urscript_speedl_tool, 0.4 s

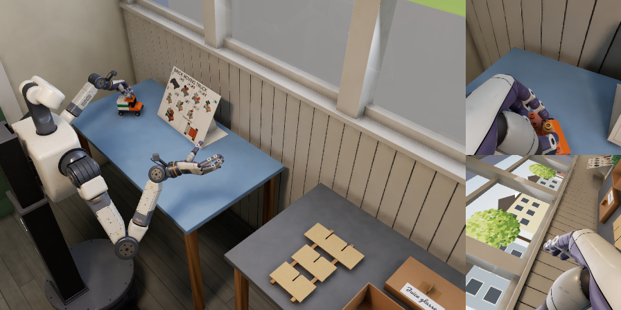R -107 1043 1262, 70 -36 62, 66 -1 -75, 96, tips 15 -12 123, 21 106 124, 4 106 125, -13 107 122, -28 104 102. L -602 1286 2061, 61 79 -5, -8 -1 -100, 10, tips 16 -29 124, 16 -64 125, 7 -45 63, -10 -43 56, -22 -41 51. Base. Camera 1410, -1 65 76, 100 2 0

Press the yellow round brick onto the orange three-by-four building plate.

speedl(in_tool([0.000, 0.000, 0.000, 0.00, 0.00, 0.00]), a=5) # right
rq_move(0) # right
set_thumb([0.000, 0.000, 0.000]) # right
set_index([0.000, 0.000, 0.000]) # right
set_middle([0.000, 0.000, 0.000]) # right
set_ring([0.000, 0.000, 0.000]) # right
set_little([0.000, 0.000, 0.000]) # right
speedl(in_tool([0.035, 0.058, -0.152, 0.00, 0.00, 0.00]), a=5) # left
rq_move(170) # left
set_thumb([-0.001, 0.016, 0.000]) # left
set_index([-0.003, -0.018, 0.000]) # left
set_middle([0.000, 0.002, 0.020]) # left
set_ring([0.000, 0.003, 0.014]) # left
set_little([0.000, 0.004, 0.011]) # left
set_base([0.000, 0.000, 0.000])
